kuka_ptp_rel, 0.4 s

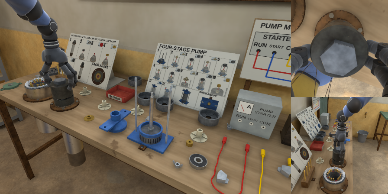R joints 143 -8 -136 102 -27 41 -106, 676 177 113, 0 0 -100, 61 -79 1, 87, tips 0 -57 177, 15 53 178, -15 53 178. Torso joints 479. Camera 407 -684 486, 62 63 -48, 72 -69 2

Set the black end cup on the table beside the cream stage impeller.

PTP_REL {A1 2.97, A2 -2.52, A3 -4.28, A4 0.44, A5 8.27, A6 0.96, A7 -26.81}
GRIP(72.2)
SET_torso({t1 0.9})
